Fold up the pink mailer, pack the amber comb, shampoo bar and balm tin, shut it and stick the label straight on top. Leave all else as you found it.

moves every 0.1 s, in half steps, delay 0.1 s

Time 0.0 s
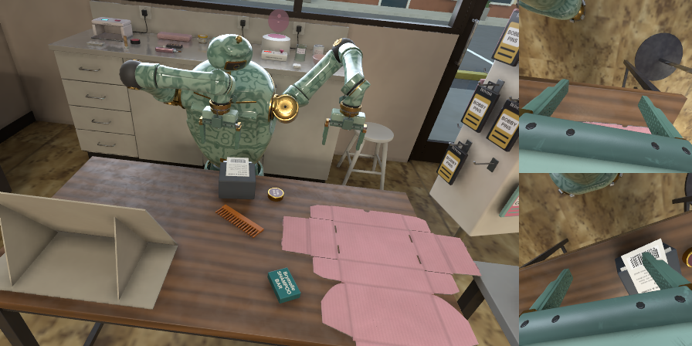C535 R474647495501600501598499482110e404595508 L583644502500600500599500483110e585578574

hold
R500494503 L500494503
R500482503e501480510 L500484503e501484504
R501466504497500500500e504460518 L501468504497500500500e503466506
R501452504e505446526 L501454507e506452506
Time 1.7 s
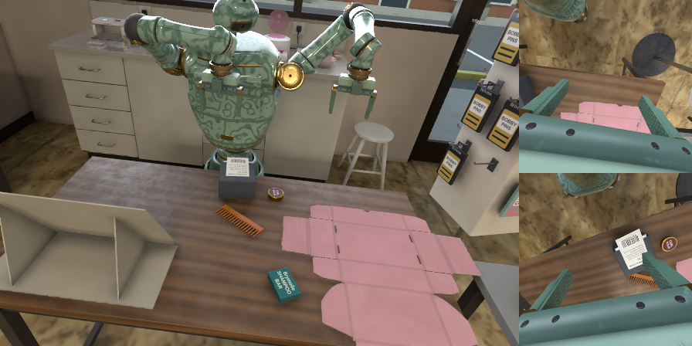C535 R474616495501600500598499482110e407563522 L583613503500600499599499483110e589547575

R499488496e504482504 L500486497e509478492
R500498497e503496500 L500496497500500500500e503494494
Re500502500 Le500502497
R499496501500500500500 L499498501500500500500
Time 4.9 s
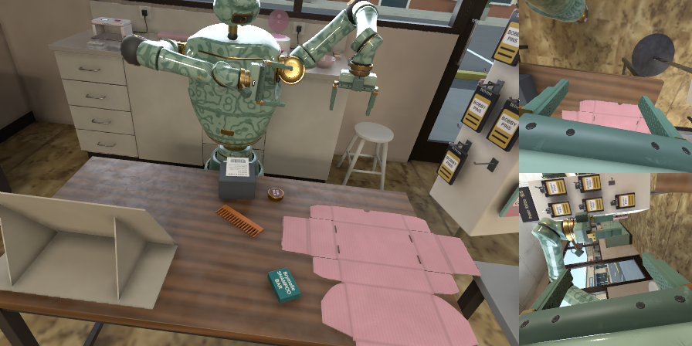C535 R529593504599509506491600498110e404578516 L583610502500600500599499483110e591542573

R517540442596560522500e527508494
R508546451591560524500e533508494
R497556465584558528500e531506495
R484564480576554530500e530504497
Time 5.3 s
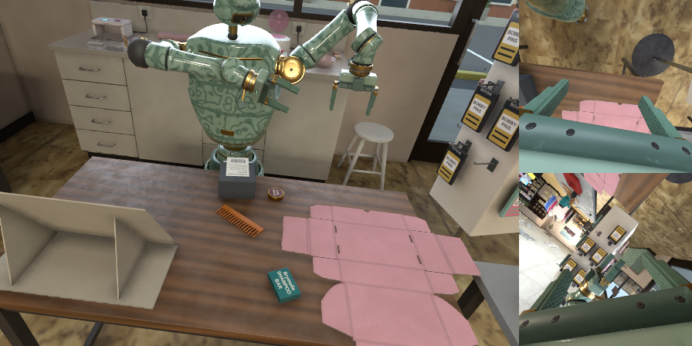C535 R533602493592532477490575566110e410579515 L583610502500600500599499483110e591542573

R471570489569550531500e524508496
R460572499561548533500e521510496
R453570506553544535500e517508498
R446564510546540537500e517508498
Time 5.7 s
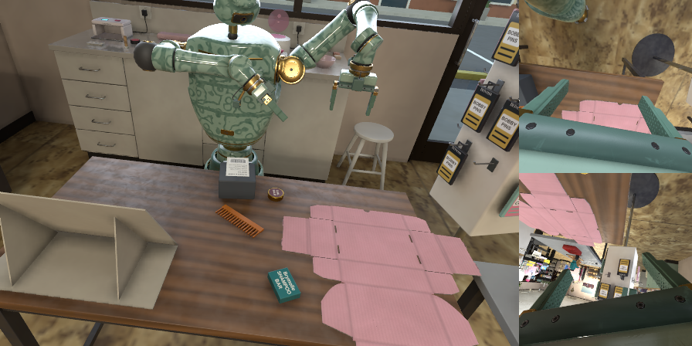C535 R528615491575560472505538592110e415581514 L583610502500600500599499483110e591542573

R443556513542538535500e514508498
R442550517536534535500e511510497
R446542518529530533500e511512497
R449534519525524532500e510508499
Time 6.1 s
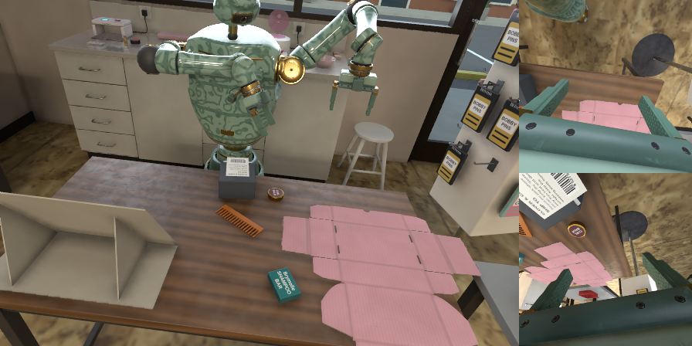C535 R515628494547586479527509596110e417583513 L583610502500600500599500483110e591542573

R451526519521520527500e510506499
R456520517518518524500e507506499
R463516516515516522500e507506499
R470512512512512519500e506502500
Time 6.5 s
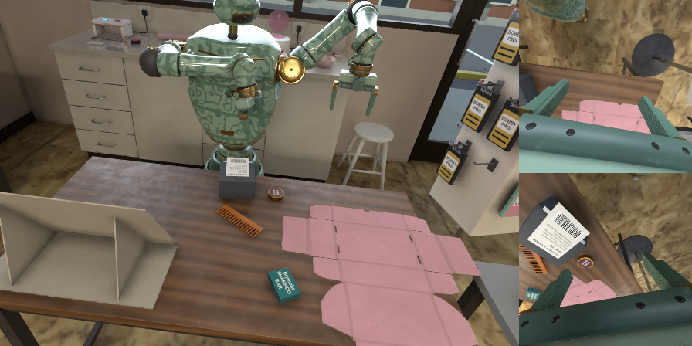C535 R505634498527595487540501592110e419585513 L583610502500600500599500483110e591542573

R474508511508508514500e507506499
R480506508505506511500e504506499
R486502505503504509500e503500500
R493500504503502506500e506500500
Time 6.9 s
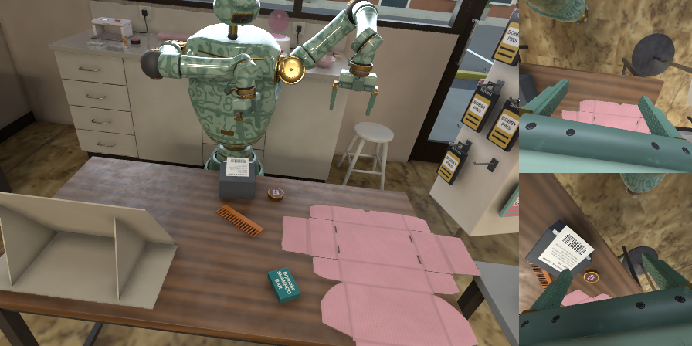C535 R500636500517598492545500589110e420586513 L583610502500600500599500483110e591542573

Re503500500
hold
hold
hold
R500498500 L501500501500502500500
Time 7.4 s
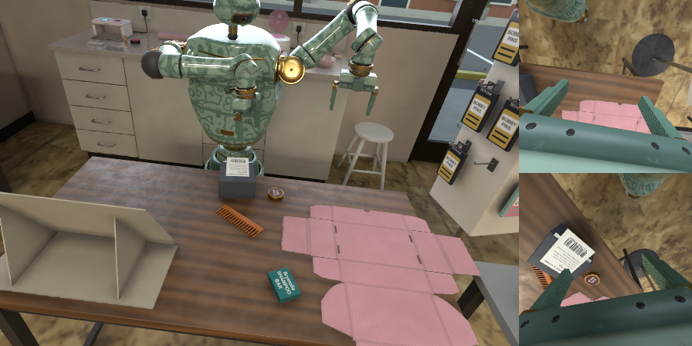C535 R500636500515599492545500589110e420586513 L583610502500600500599500483110e591542573

L504502499499504501500
L509504495498508504500
L510508490497514506500
L513512488494520508500e538540497
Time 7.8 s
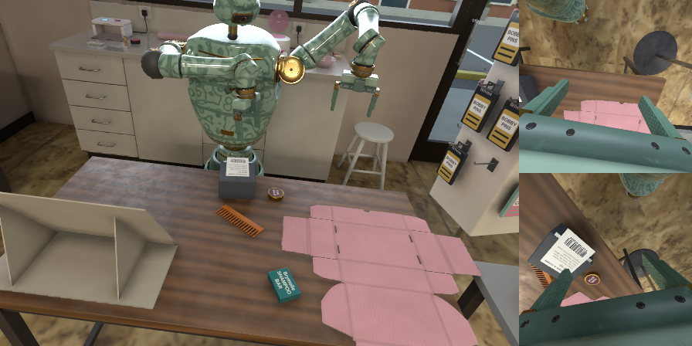C535 R500636500515599492545500589110e420586513 L584611501498600499598501479110e592544573

L515516483493524510500e547552494
L518522478491530511500e548560490
L516528474491534511500e548568484
L514534468490538512500e549580479
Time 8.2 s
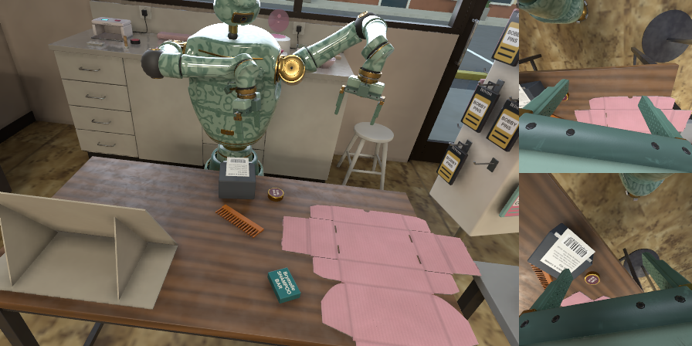C535 R500636500515599492545500589110e420586513 L588615497490599495591507460110e601554572

L508540462488542511500e546588470
L501546455486546511500e541594461
L491548447486552511500e534600451
L482552440483556511500e524604438
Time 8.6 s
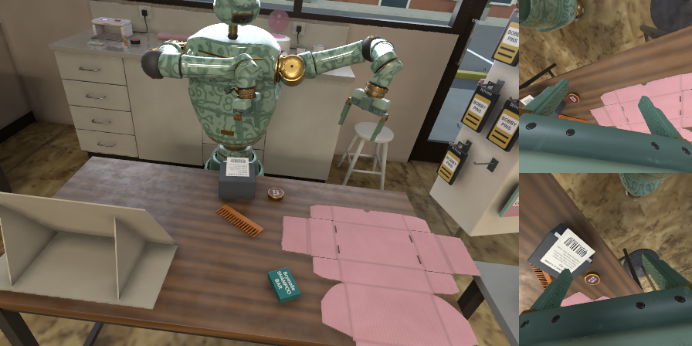C535 R500636500515599492545500589110e420586513 L589624489479597491573510433110e610572566

L468554431481558509500e513606427
L452552427479562507500e501600417
L437548422479564504500e485600409
L420542419477568502500e470588402
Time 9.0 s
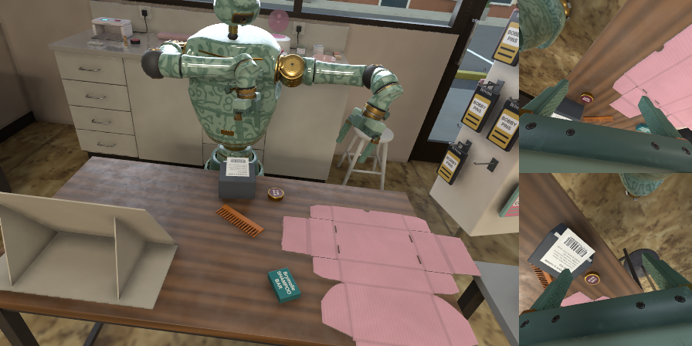C535 R500636500515599492545500589110e420586513 L581635474469595491537503407110e613593551

L406534416476570501500e453576393
L393524417473572498500e440564394
L380514423473572495500e428552395
L369506432475576494500e416536395
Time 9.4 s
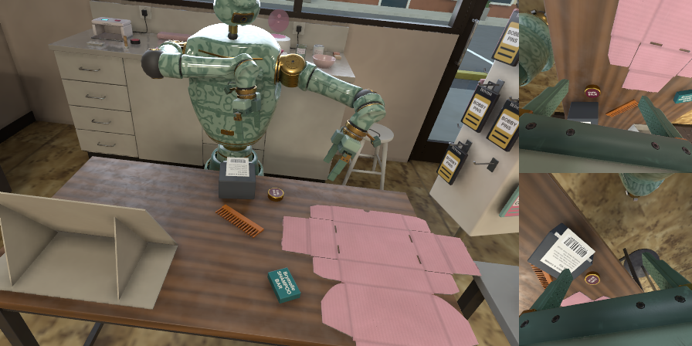C535 R500636500515599492545500589110e420586513 L561642457464593493486487402110e604610529

L358500447478582494500e406518399
L352498464482590492500e399500406
L355494481485596490500e395482415
L364488494488598487500e392470427
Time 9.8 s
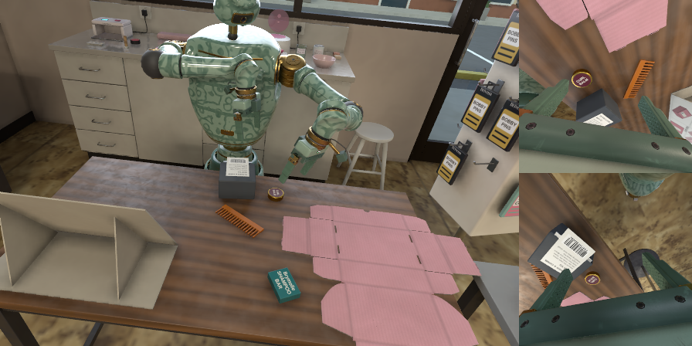C535 R500636500515599492545500589110e420586513 L531643446467594502431477432110e585615508

L377480501488594487500e395462439
L392476506489586486500e401456454
L408472508488578484500e409454465
L421470506488570484500e414456474
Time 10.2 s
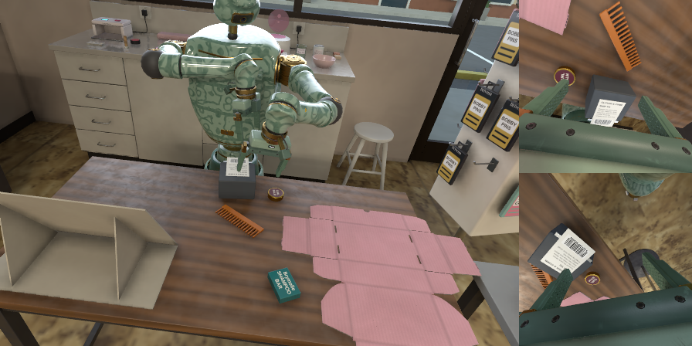C535 R500636500515599492545500589110e420586513 L507639446482598512402483491110e562607494

L435472507490560484500e425458483
L448474506492550486500e437460488
L460476505493540487500e448466494
L470480506495530491500e465474498
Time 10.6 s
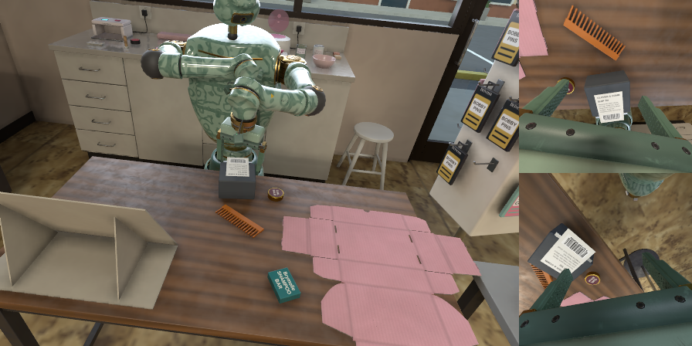C535 R500636500515599492545500589110e420586513 L494634447498599510406495533110e546598490

L480486505496522493500
L490492501
L496494501499504499500
hold
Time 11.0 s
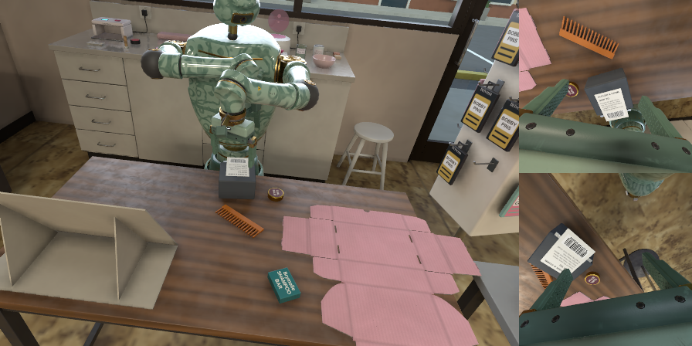C535 R500636500515599492545500589110e420586513 L490631447504600508411500545110e540594490

hold
L500500500
hold
B501501501
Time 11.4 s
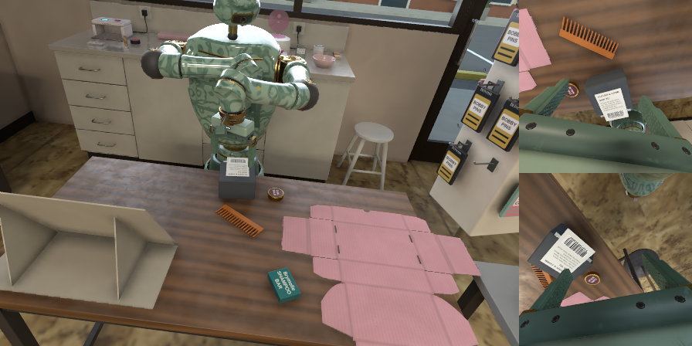C535 R500636500515599492545500589110e420586513 L490631447504600508411500546110e540594490

B503503503
B505505505
B507507507
B508508509
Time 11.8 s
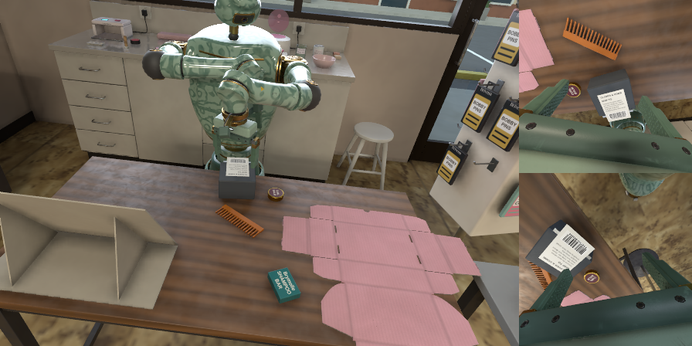C535 R502636498515599493545500590110e422586511 L493631446504600508411500545110e542594489

B510510510
B512512512
B514514514
B515515516
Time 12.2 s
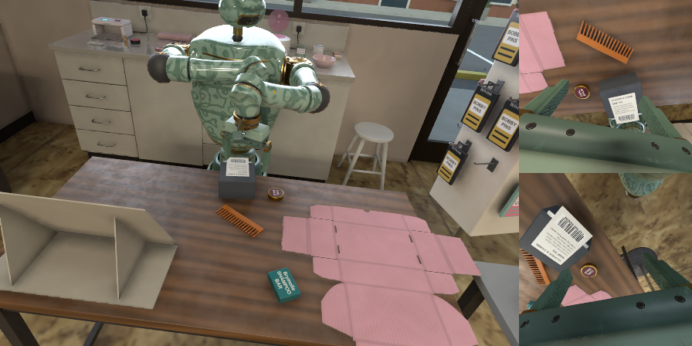C535 R509636494516599493542500591110e428586505 L501631441504600508409500542110e548594486

B517516517
B518517518
B519519519
B520520520
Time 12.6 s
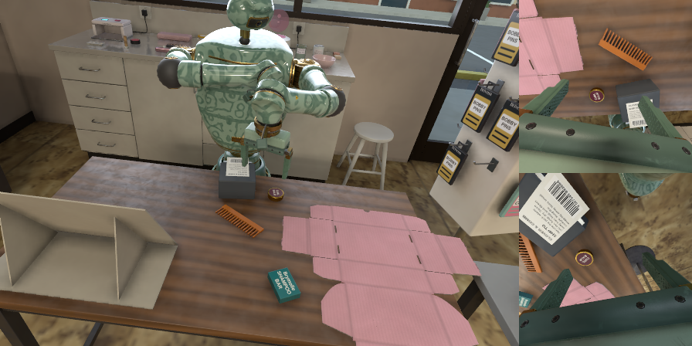C535 R520636487516599494537500593110e438586494 L515631434503600508407500537110e559594482

B521521521
B521522522
B521522523
B522522523
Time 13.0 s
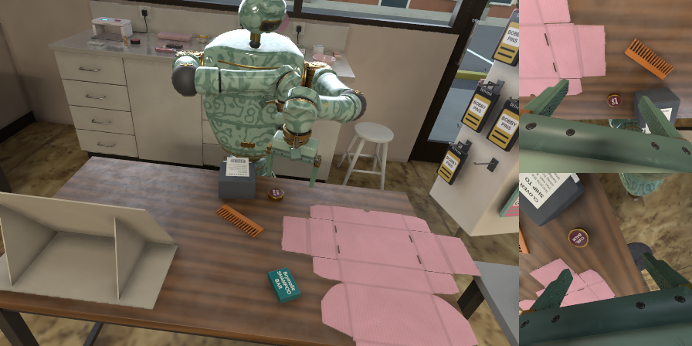C535 R535636480516599495531500595110e452586482 L533631426503600508405500531110e574594477

B522522523
B522523523
B522523523
B522522523
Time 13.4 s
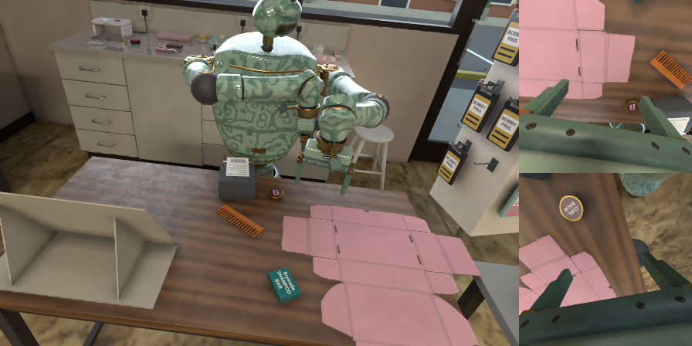C535 R551636473517599496525500597110e468586469 L552631419502600508403500525110e590594473

B522521522
B521521521
B520520520
B519519520
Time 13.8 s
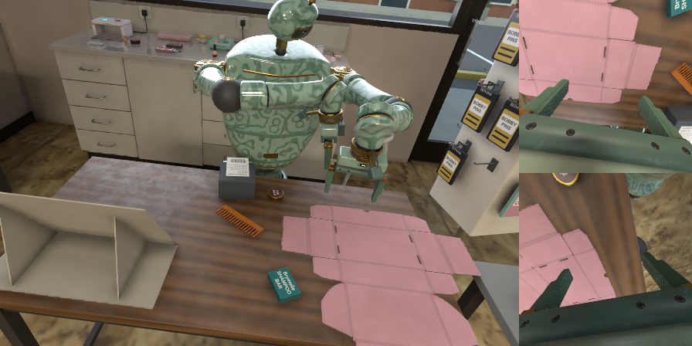C535 R566636467517599497518500598110e484586458 L571631414502600508402500519110e606594469

B518518519
B517517517
B515515515
B514513514
